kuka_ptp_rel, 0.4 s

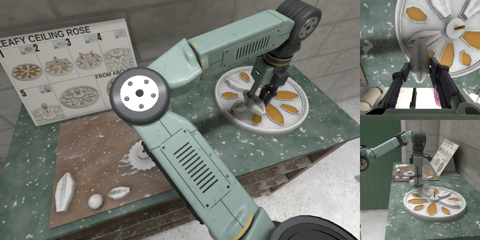R joints -33 112 75 110 65 96 -83, 607 -195 119, 0 1 -100, 2 -100 -1, 45. Torso joints 618. Base. Camera 296 145 553, 57 -15 -80, -29 -96 -2

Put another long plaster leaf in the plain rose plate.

PTP_REL {A1 12.46, A2 0.29, A3 6.33, A4 -4.54, A5 2.25, A6 -3.72, A7 -5.38}
GRIP(35.8)
